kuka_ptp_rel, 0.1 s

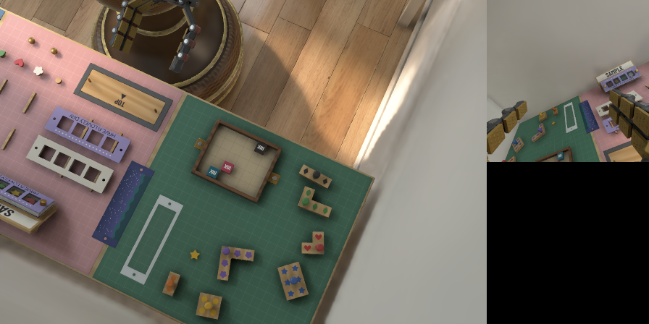R joints -67 -1 40 131 -109 71 16, 411 259 289, 97 -3 -26, -14 -90 -42, 132. Torso joints 261. Base. Camera 735 573 1310, -21 -8 -98, -37 93 1

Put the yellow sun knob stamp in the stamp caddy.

PTP_REL {A1 2.18, A2 1.62, A3 -0.02, A4 -1.84, A5 -3.18, A6 -1.52, A7 -1.24}
GRIP(91.9)
